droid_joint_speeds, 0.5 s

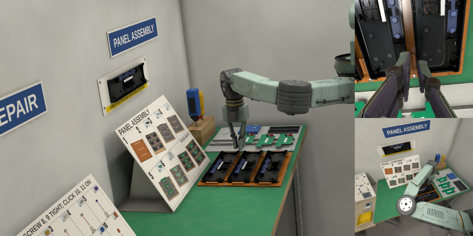R joints -75 99 85 120 80 90 43, 632 102 55, 1 0 -100, 100 3 1, 11. Torso joints 600. Base. Camera -59 1842 694, 45 -85 -27, -89 -44 -13

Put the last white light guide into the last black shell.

[0.65, 0.02, 0.08, -0.32, 0.01, -0.02, -0.10, 0.91, 0.000, 0.000, 0.000, 0.000]
